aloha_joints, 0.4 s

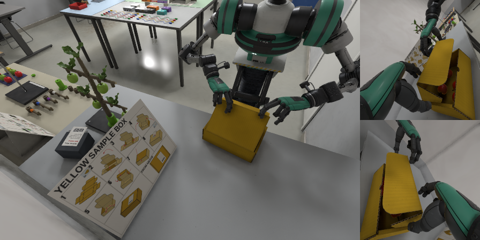R joints 21 43 -23 128 48 -56 -12, 477 -90 940, 39 15 -91, 53 77 35, 77, tips 16 1 125, 24 93 125, 6 93 125, -10 40 66, -22 39 60. L joints 14 48 -13 122 83 -45 -46, 476 116 949, 42 -37 -83, -31 80 -51, 71, tips 15 -4 125, 23 -90 125, 6 -90 125, -10 -41 61, -21 -40 55. Torso joints 253. Base. Camera 1045 14 1497, -57 -33 -75, -44 90 -6
[0.243, 0.840, -0.233, 2.125, 1.450, -0.786, -0.795, 0.74, 0.015, -0.004, 0.125, 0.023, -0.090, 0.125, 0.006, -0.090, 0.125, -0.010, -0.041, 0.061, -0.021, -0.040, 0.055, 0.375, 0.744, -0.408, 2.237, 0.833, -0.977, -0.201, 0.80, 0.016, 0.001, 0.125, 0.024, 0.093, 0.125, 0.006, 0.093, 0.125, -0.010, 0.040, 0.066, -0.022, 0.039, 0.060, 0.253, 0.000, 0.000, 0.000]

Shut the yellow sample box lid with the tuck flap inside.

[-0.184, 0.755, 0.010, 2.284, 1.655, -0.599, -1.126, 0.82, 0.015, 0.000, 0.124, 0.024, -0.095, 0.125, 0.006, -0.093, 0.125, -0.010, -0.041, 0.067, -0.021, -0.039, 0.059, 0.602, 0.658, -0.546, 1.990, 0.834, -1.140, -0.253, 0.81, 0.015, 0.000, 0.124, 0.024, 0.093, 0.125, 0.007, 0.093, 0.125, -0.010, 0.040, 0.066, -0.021, 0.039, 0.059, 0.253, 0.000, 0.000, 0.000]
